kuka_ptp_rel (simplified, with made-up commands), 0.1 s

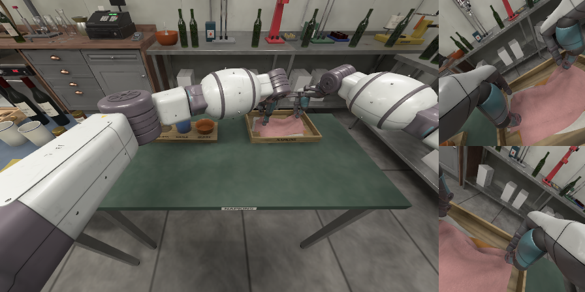R joints 103 52 -72 76 66 -55 25, 927 -401 870, 0 4 -100, 100 3 0, 0, tips 22 35 152, 27 54 152, 9 56 78. L joints 111 5 -86 74 42 -76 76, 870 -214 883, 5 -3 -100, -100 -2 -5, 37, tips 21 -19 153, 22 -97 155, 9 -55 93. Torso joints 382. Base. Head 0 46. Camera 233 0 1334, 70 0 -72, 0 -100 0

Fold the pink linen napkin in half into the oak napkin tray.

R: PTP_REL {A1 -0.03, A2 0.01, A3 0.01, A4 -0.06, A5 0.06, A6 0.05, A7 -0.08}
R: GRIP(0.4)
L: PTP_REL {A1 -0.01, A2 0.75, A3 -0.80, A4 1.80, A5 -2.67, A6 -0.37, A7 1.67}
L: GRIP(37.1)
